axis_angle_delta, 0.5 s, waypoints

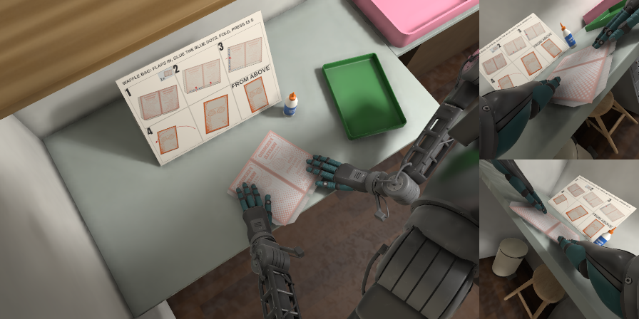R 220 -17 846, 18 3 -98, 97 16 19, 31, tips 55 104 74, 27 144 96, 4 155 100, -18 145 97. L 329 215 847, 16 -10 -98, -80 57 -19, 31, tips 55 -104 74, 27 -144 96, 3 -155 101, -18 -144 98. Base. Camera 195 457 2070, 23 -27 -94, -76 -65 0

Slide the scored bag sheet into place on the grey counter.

right position: -4.6 1.1 -0.7; rotation: -0.02 0.17 -0.98 13.0; gripper: 1.5; index: 0.0 -0.2 0.2; middle: 0.2 -1.5 1.4; ring: 0.1 -0.4 0.4
left position: 0.4 -1.8 -0.6; rotation: 0.09 0.17 -0.98 13.5; gripper: 1.4; thumb: 0.1 -0.1 0.0; index: 0.0 0.1 0.1; middle: 0.4 1.1 1.1; ring: 0.2 0.1 0.1
base: 0.0 0.0 0.0
